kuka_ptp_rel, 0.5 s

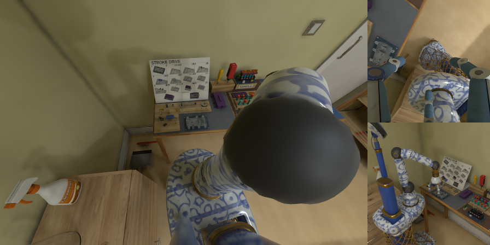R joints 50 -14 -2 133 -2 61 135, 215 -202 237, -1 -1 -100, -100 9 1, 100, tips 0 -62 147, 49 28 147, -49 28 147. Torso joints 528. Base. Head -14 57. Camera 7 134 729, 52 -13 -84, -25 -97 0

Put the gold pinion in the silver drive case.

PTP_REL {A1 -13.40, A2 8.72, A3 14.68, A4 -3.93, A5 1.91, A6 -4.84, A7 1.28}
GRIP(64.0)
SET_thumb({thumb_x 0.0, thumb_y 12.4, thumb_z -0.4})
SET_index({index_x -15.4, index_y -9.0, index_z -11.7})
SET_middle({middle_x 14.5, middle_y -8.7, middle_z -10.7})
